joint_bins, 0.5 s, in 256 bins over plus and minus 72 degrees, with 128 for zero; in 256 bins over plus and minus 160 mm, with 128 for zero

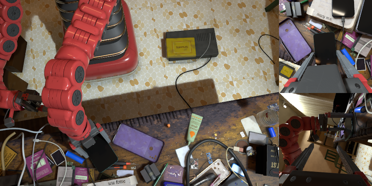R joints 48 8 -9 13 80 -36 159, 584 -103 85, 33 93 17, 21 11 -97, 80. L joints -8 20 -12 12 -27 -31 47, 728 -15 27, 34 13 -93, 42 -91 2, 76. Torso joints 612. Camera 782 123 888, -24 4 -97, 18 98 0

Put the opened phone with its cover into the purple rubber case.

128 128 128 128 128 128 128 255 128 128 128 129 127 127 127 212 128
